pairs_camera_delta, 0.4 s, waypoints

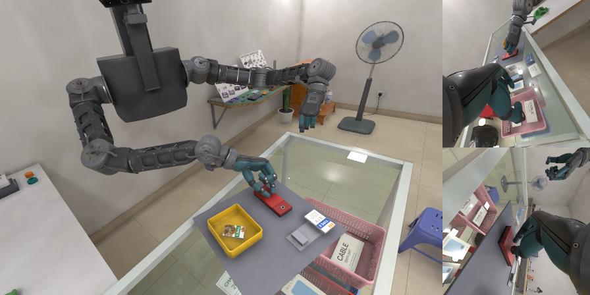R 143 132 612, 50 83 -24, 84 -38 39, 1, tips 13 35 123, 16 58 124, 6 44 73, -10 40 65. L 317 -67 789, 10 84 53, 52 -49 70, 24, tips 16 -20 106, 17 -74 108, 6 -44 74, -10 -40 66. Base. Camera 475, -10 -84 -53

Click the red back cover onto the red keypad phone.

R: position x=-6 y=-2 z=-1 rotation rx=+0.5 ry=-0.5 rz=+1.5 grip=-1 thumb thumb_x=+2 thumb_y=+5 thumb_z=-1 index index_x=+0 index_y=-4 index_z=-1 middle middle_x=+0 middle_y=+0 middle_z=-4 ring ring_x=+0 ring_y=+0 ring_z=-4 | L: position x=-1 y=+0 z=+1 grip=+1 thumb thumb_x=+0 thumb_y=+0 thumb_z=+0 index index_x=+0 index_y=+0 index_z=+0 middle middle_x=+0 middle_y=+0 middle_z=+0 ring ring_x=+0 ring_y=+0 ring_z=-1 | base forward=+0 left=+0 turn_left=+0.0
